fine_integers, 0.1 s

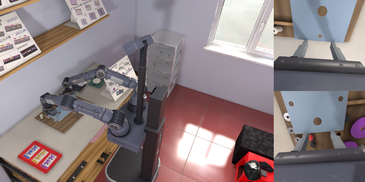R 618 42 93, 0 1 -100, 100 -5 0, 62. L 629 267 95, 1 -1 -100, -100 5 -1, 63. Base. Camera -472 1106 1441, 30 -71 -64, -90 -43 4
61829,4184,9263,-22771,-21576,-102,6206,62853,26658,9541,-21610,22766,-148,6255,0,0,0

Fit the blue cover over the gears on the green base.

61794,4731,10879,-22707,-21465,-275,6207,62848,26002,10992,-21708,22854,-340,6250,2,-2,0
